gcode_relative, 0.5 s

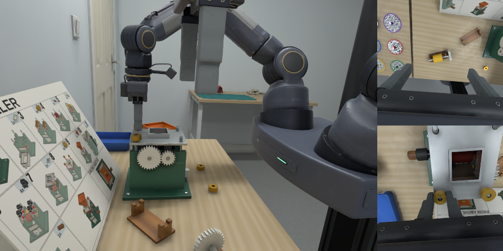R 519 -112 158, 0 0 -100, -1 100 0, 23. L 438 269 325, 0 0 -100, 0 -100 0, 110. Base. Camera 490 553 345, -16 -95 -27, -99 15 6

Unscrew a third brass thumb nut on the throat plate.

T1 G91 G1 X-0.2 Y0.5 Z0.8 A0.1 B-0.4 C-38.5 S36.3
T2 G91 G1 X0.1 Y-0.3 Z0.0
